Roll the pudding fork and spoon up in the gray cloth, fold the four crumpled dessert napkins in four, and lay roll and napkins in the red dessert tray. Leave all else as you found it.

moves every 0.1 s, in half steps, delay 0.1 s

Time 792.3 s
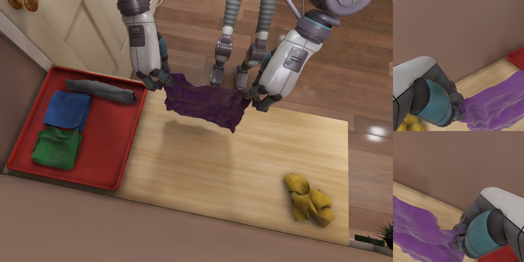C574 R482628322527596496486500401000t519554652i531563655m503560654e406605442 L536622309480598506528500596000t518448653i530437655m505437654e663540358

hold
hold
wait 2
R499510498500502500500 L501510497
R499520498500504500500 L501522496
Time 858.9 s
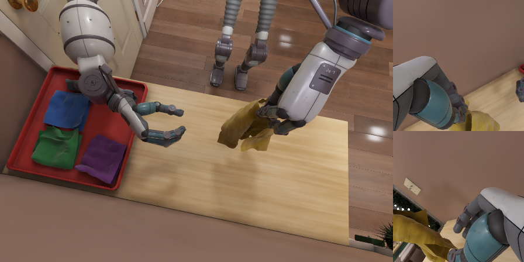C574 R489651300598520510510500401031t521532653i530584654m506584655e414628432 L539608291480598505528500596000t519452654i531442654m503439655e663539358

hold
hold
hold
hold
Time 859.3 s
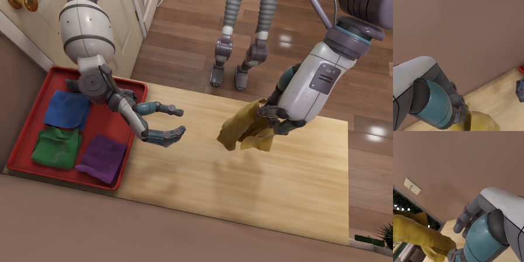C574 R489651301598520510510500401031t521532653i530584654m506584655e414628432 L538608291480598506528500596000t519452654i531442654m503439655e663539358

hold
hold
hold
hold
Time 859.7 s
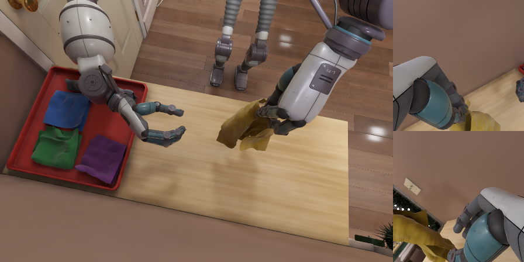C574 R489651300598520510510500401031t521532653i530584654m506584655e414628432 L539608291480598506528500596000t519452654i531442654m503439655e663539358

hold
hold
hold
hold
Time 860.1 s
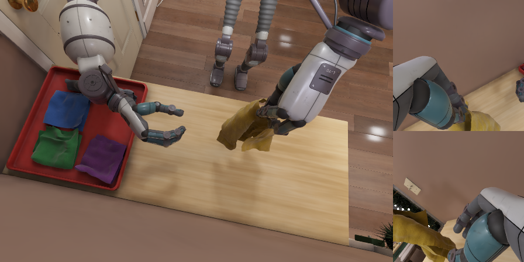C574 R489651300598520510510500401031t521532653i530584654m506584655e414628432 L539608291480598506528500596000t519452654i531442654m503439655e663539358

hold
hold
hold
hold
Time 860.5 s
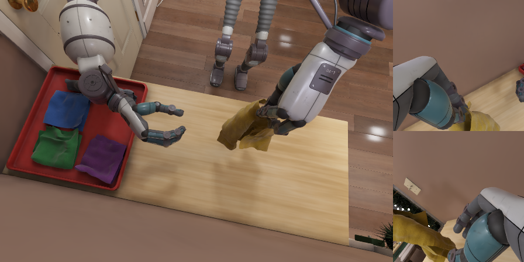C574 R489651300598520510510500401031t521532653i530584654m506584655e414628432 L539608291480598506528500596000t519452654i531442654m503439655e663539358

hold
hold
hold
hold
